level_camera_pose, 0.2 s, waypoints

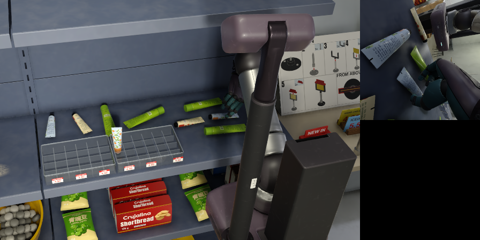R 219 1085 1435, -54 83 -14, 25 0 -97, 24, tips 15 20 124, 15 73 126, 7 43 74, -10 40 66, -21 39 60. Base. Camera 1967, 3 62 78, 100 -4 0
R555771609446583486525500403024t500500500i500500500m500500500r500500500l500500500 B500500500

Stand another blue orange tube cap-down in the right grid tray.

R555775609446583486525500403017t500504500i500494500r500500499
